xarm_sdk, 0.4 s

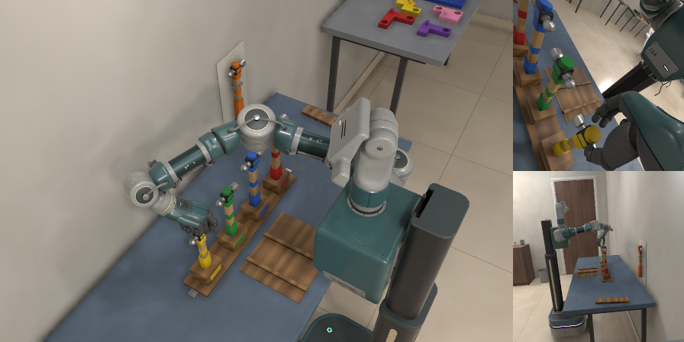R 452 125 242, -3 -1 -100, -80 -60 3, 36, tips 15 21 125, 24 72 126, 6 72 126, -10 40 65, -21 40 58. Base. Camera -132 639 1304, 40 -54 -74, -83 -55 -4
arm.set_servo_cartesian([451.7, 125.3, 242.3, 178.2, 0.4, -53.4])
arm.set_gripper_position(318)
arm.move_thumb(15.2, 20.9, 124.5)
arm.move_index(24.0, 71.9, 125.6)
arm.move_middle(5.9, 71.9, 125.6)
arm.move_ring(-9.7, 39.7, 65.2)
arm.move_little(-21.2, 39.8, 58.3)
base.move(0.0, 0.0, 0.0)

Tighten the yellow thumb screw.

arm.set_servo_cartesian([451.7, 125.4, 243.1, 177.9, -0.4, -3.8])
arm.set_gripper_position(320)
arm.move_thumb(15.4, 20.6, 124.5)
arm.move_index(23.9, 72.0, 125.6)
arm.move_middle(5.9, 72.0, 125.6)
arm.move_ring(-9.8, 39.7, 65.6)
arm.move_little(-21.3, 39.7, 59.2)
base.move(0.0, -0.1, 0.0)
